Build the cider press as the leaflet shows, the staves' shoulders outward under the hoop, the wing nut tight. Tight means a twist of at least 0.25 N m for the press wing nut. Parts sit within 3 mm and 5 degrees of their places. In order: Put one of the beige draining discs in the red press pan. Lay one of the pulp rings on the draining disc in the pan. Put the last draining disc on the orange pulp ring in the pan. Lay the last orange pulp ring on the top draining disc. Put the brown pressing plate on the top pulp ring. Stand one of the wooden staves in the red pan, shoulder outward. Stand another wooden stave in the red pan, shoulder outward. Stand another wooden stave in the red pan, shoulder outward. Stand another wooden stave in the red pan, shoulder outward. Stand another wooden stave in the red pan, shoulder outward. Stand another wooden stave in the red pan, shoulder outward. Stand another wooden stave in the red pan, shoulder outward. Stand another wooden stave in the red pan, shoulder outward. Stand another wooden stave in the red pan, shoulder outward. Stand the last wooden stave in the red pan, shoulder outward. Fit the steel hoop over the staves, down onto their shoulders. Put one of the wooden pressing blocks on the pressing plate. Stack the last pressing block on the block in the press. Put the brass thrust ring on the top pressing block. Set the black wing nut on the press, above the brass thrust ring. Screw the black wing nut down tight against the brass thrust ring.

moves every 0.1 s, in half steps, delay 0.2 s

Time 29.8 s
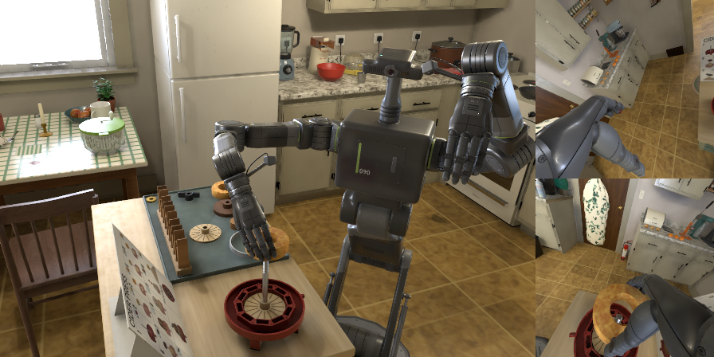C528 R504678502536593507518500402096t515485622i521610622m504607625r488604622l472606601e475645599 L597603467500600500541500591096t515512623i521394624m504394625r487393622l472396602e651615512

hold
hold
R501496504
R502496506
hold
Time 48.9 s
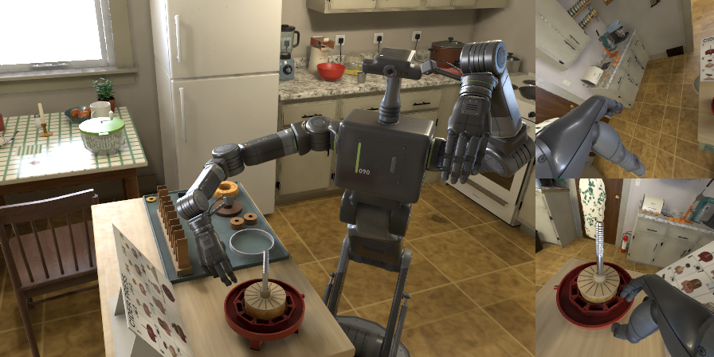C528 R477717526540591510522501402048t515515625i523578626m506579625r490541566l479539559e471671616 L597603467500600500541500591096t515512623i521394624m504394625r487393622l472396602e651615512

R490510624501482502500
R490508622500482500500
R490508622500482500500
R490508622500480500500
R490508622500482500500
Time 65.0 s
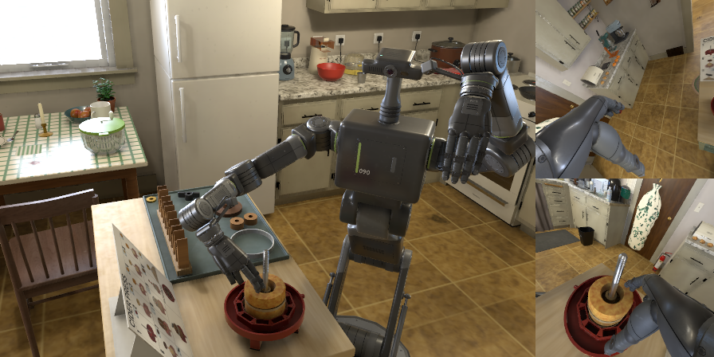C528 R490709505528594521564498423096t515488623i524606624m506607625r490540571l479539563e486673583 L597603467500600500541500591096t515512623i521394624m504394625r487393622l472396602e651615512

R501496504t500506501i500498500m500498500r500500498l500500498
R482488516t500512501i500493501m500492500r500500499
R459476531502502499500t500516501i500488501m500488500
R441472560502504499500t500514500i500486500m500488500
R441478587502504499500t500506500i500488500m500488500e454500575
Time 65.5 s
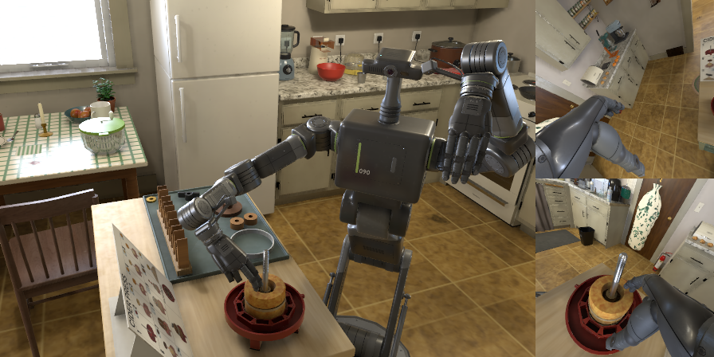C528 R487707507528594521564498423085t515499624i524599625m506600625r490540566l479539560e485672584 L597603467500600500541500591096t515512623i521394624m504394625r487393622l472396602e651615512

R454496610502504499500t500504500i500499500m500498500e447516606
R472508620501504497500t500511500i500496501m500494500r500500498l500500499e452520622
R484520624t500501500i500497500r500500499l501500500
R488520623501504497500i500496500
R489522621r500500501
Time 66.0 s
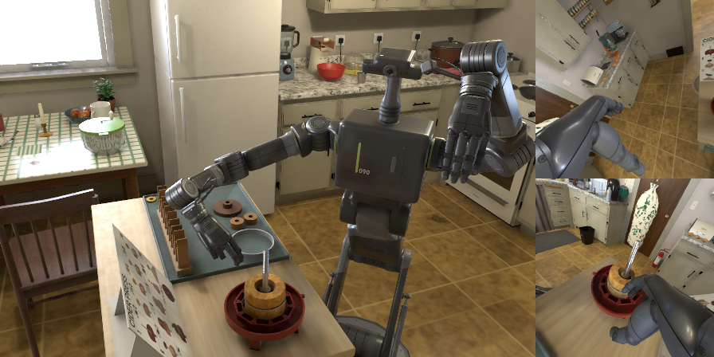C528 R477708535530593521561498421061t515511624i523586626m506587625r490540565l479539559e474675610 L597603467500600500541500591096t515512623i521394624m504394625r487393622l472396602e651615512

R490522622503504497500t500498500
R490522622
R490520622503504497500
R489520621
R489522621502504499500
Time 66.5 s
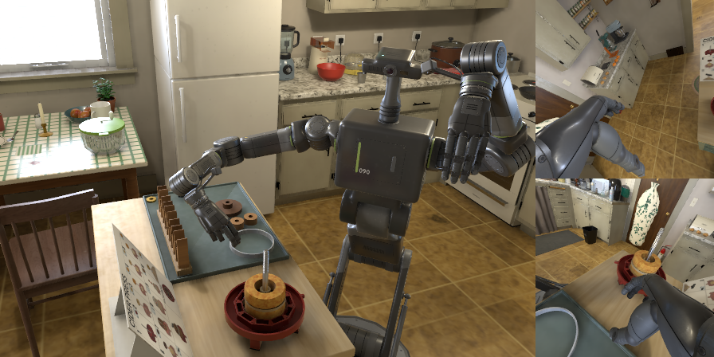C528 R474713565532592522558499419064t515507624i524586626m506586625r490540566l479539560e471672641 L597603467500600500541500591096t515512623i521394624m504394625r487393622l472396602e651615512

R490522622502504499500
R490522622
R489520621501504497500e520398557
R489520621501504497500e524408545
R488520623501504497500
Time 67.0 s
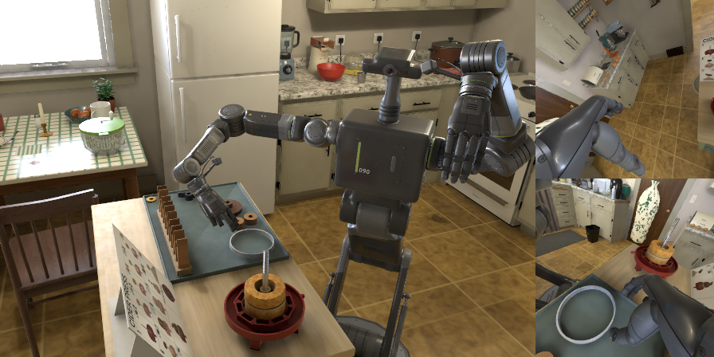C528 R472719594534592521556499417064t515507624i524586626m506586625r490540566l479539560e475649662 L597603467500600500541500591096t515512623i521394624m504394625r487393622l472396602e651615512

R490522622504502499500
R489522621503502497500
R489522621
R487522621502504499500e519484528
R489520621502504499500e521496535
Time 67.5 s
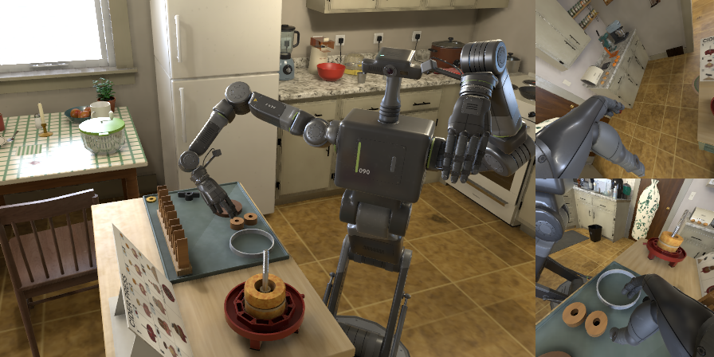C528 R469725624536591522553499415064t515507624i524586626m506586625r490540566l479539560e480634669 L597603467500600500541500591096t515512623i521394624m504394625r487393622l472396602e651615512

R489522621e520510538
R488520619501502497500e517518535
R491520605504502499500e517524535
R492514584504502499500e513524527
R497508551e510516518
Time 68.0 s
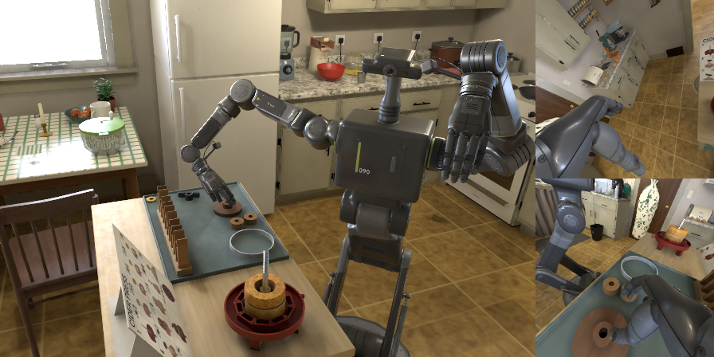C528 R467730650538590521551499414064t515507624i524586626m506586625r490540566l479539560e485636677 L597603467500600500541500591096t515512623i521394624m504394625r487393622l472396602e651615512

hold
hold
hold
hold
hold
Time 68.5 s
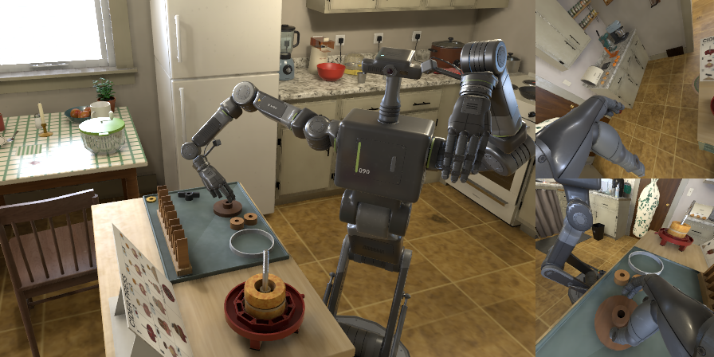C528 R466731656538590522551500414064t515507624i524586626m506586625r490540566l479539560e487638679 L597603467500600500541500591096t515512623i521394624m504394625r487393622l472396602e651615512

R501500496
hold
hold
hold
R503516495t500502500i500499500m500498500
R502534493t500506500i500496500m500495500
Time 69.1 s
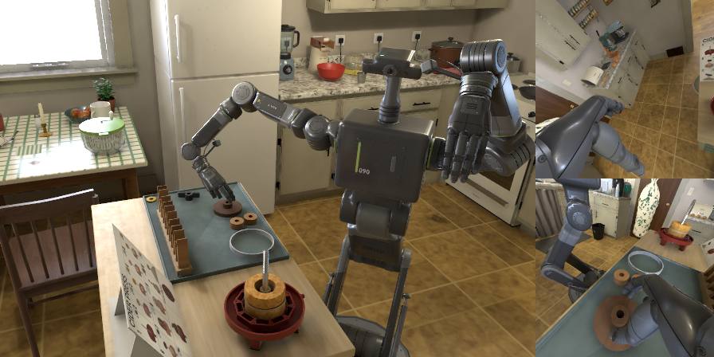C528 R466731656538590522551500414064t515507624i524586626m506586625r490540566l479539560e486638679 L597603467500600500541500591096t515512623i521394624m504394625r487393622l472396602e651615512

R502542493
R501536496t500505500i500495500m500495500
R502522499t500504500i500495500m500495500
R502508499t500504500i500495500m500495500
Rt500504500i500495500m500495500
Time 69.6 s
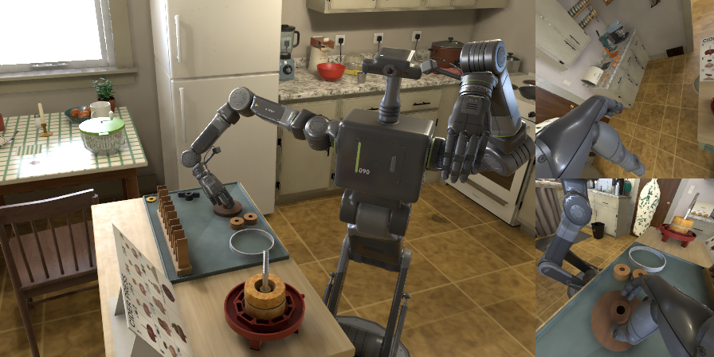C528 R466740655538590522551500414051t515514624i523580626m506580625r490540566l479539560e483643676 L597603467500600500541500591096t515512623i521394624m504394625r487393622l472396602e651615512

Rt500504500i500495500m500495500
Rt500504500i500495500m500495500
Rt500504500i500495500m500495500
Rt500504500i500495500m500495500
Rt500504500i500494500m500495500
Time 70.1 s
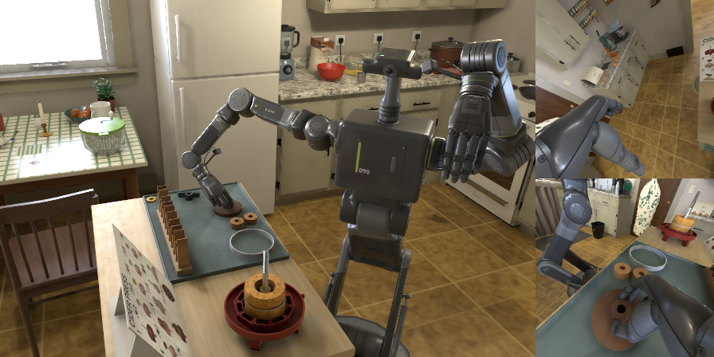C528 R466740655538590522551500414038t515519624i523573626m506572625r490540566l479539560e483643676 L597603467500600500541500591096t515512623i521394624m504394625r487393622l472396602e651615512

Rt500499500i500494500m500495500
Rt500504499i500497499m500498499
Rt501516497i499493498m500494498r500500498l500500498
Rt502528493i499490497m500491496r500500497l500500497
Rt503530491i498487496m500489495
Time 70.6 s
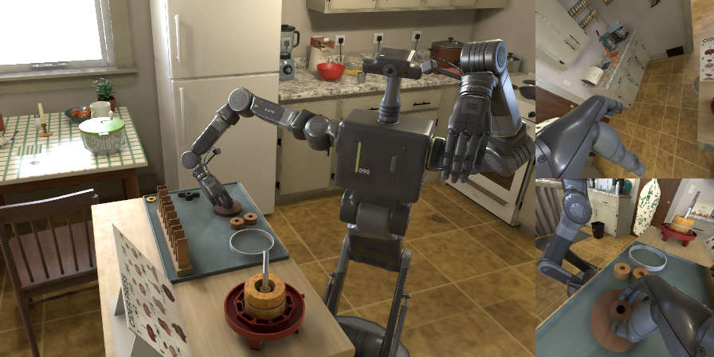C528 R466740655538590522551500414033t515520624i524569625m506568625r490540566l479539559e483643676 L597603467500600500541500591096t515512623i521394624m504394625r487393622l472396602e651615512

R503486495t503529491i498485496m500487495r500500497l501500497
R506464486m499486495r500500497
R512446463i498484496l501501498
R521442431501502502500r500500497l500500498
R527444404500504500500
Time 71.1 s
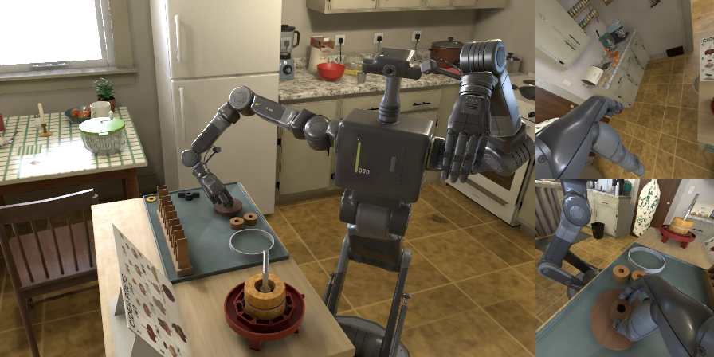C528 R467735652538590522551500414030t515523624i524569626m506568625r490540561l479539555e485640678 L597603467500600500541500591096t515512623i521394624m504394625r487393622l472396602e651615512

R529446391500504500500r500501497l500500498
R528448389500504500500
R529450391500504500500
R531448390i498484495r500501498l500501499
R531448390498504501500
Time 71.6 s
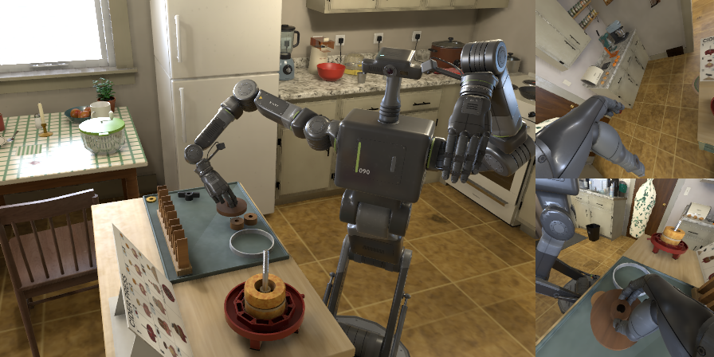C528 R473722627538590521548501412030t515523624i524569626m505567625r490540558l479540553e486637679 L597603467500600500541500591096t515512623i521394624m504394625r487393622l472396602e651615512

R531448390498506501500
R530448388r499501499l500501499
R529448391499504498500
R529448391499504498500
R529448391500504500500
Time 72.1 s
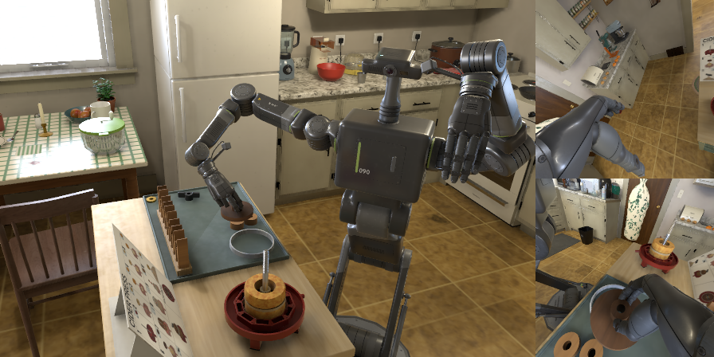C528 R480709598539590520545500411030t515523624i524569626m505567625r490542556l478541551e482641674 L597603467500600500541500591096t515512623i521394624m504394625r487393622l472396602e651615512

R532448392500504500500
R532448392498504501500
R531446390498506501500
R531446390
R531448390500504500500
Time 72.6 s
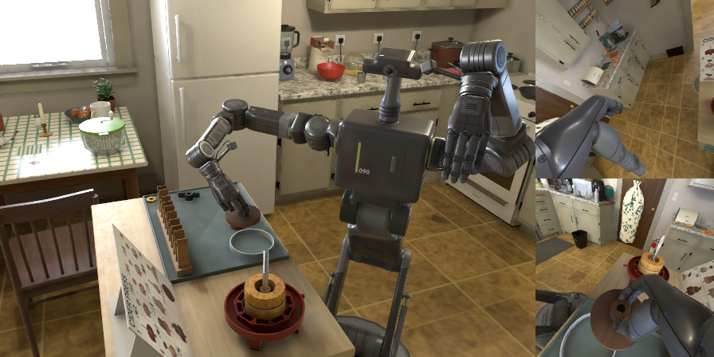C528 R486698574539590518543500410030t515523624i524569626m505567625r490542556l478541551e474653660 L597603467500600500541500591096t515512623i521394624m504394625r487393622l472396602e651615512

R532448392500504500500
R532448392500504500500
R532448392500504500500
R532448392500504500500e500510385
R532446392498504501500
